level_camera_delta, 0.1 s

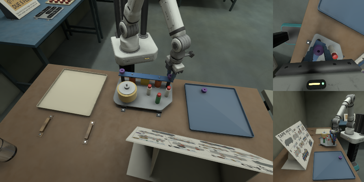R 213 592 565, 0 100 0, 38 0 -93, 32. Base. Camera 721, 1 79 61, 100 -2 0

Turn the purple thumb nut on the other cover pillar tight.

R499500500500557500494 B500500500
